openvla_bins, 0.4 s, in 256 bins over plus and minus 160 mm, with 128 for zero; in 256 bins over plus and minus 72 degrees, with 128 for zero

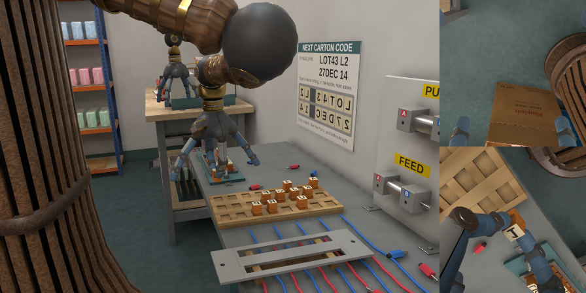R -9 70 965, 5 95 30, -35 -26 90, 15, tips 0 -17 178, 128 0 171, 1 18 178, -128 0 172. L -201 -228 1609, 5 95 30, 93 7 -37, 195, tips 0 110 179, 110 0 179, 0 -110 179, -110 0 179. Base. Camera 1271, -5 -95 -30

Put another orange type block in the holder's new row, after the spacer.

118 99 209 130 173 142 0 128 128 128 122 128 131 128 128 128 132 128 129 128 128 129 128 128 128 255 128 128 128 128 128 128 128 128 128 128 128 128 128 128 128
